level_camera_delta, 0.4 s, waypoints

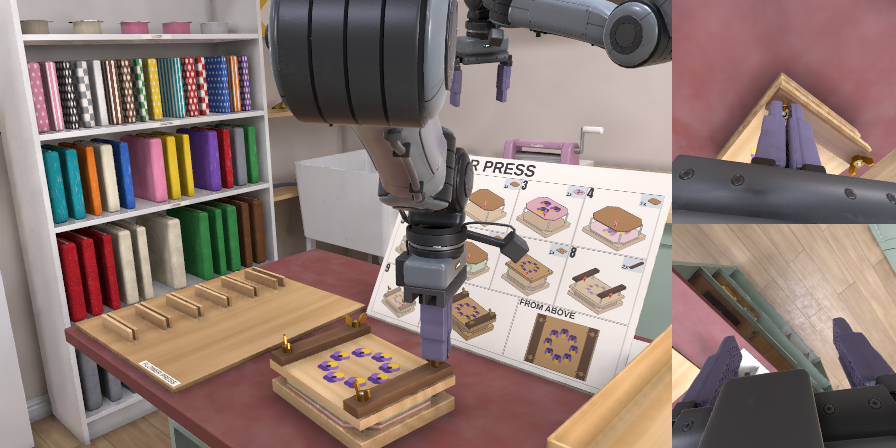R 291 87 1291, -1 99 16, 97 -3 24, 94. L 108 341 680, 0 100 0, -44 0 -90, 7. Base. Camera 1286, -1 26 97, 100 4 0

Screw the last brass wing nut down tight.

R500500500 L500500501500602500502 B500500500
